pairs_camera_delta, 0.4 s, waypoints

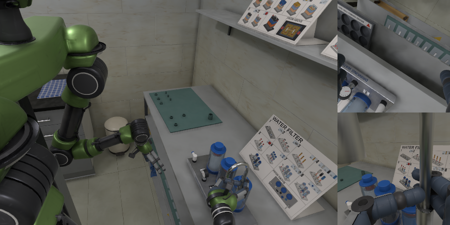R 228 226 733, 53 -43 73, 84 34 -41, 0, tips 0 25 120, 12 33 147, -12 34 147. L -74 253 1013, 38 85 38, -54 -13 83, 126, tips 0 75 145, 12 -74 147, -12 -74 147. Base. Camera 883, 4 -83 -56

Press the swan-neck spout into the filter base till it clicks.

R: position x=-1 y=+25 z=+17 rotation rx=-0.1 ry=+0.8 rz=+0.4 thumb thumb_x=+0 thumb_y=+10 thumb_z=-12 index index_x=+0 index_y=-17 index_z=-3 middle middle_x=+0 middle_y=-19 middle_z=-3 | L: rotation rx=+0.0 ry=-0.1 rz=+0.1 | base forward=+0 left=+0 turn_left=+0.0
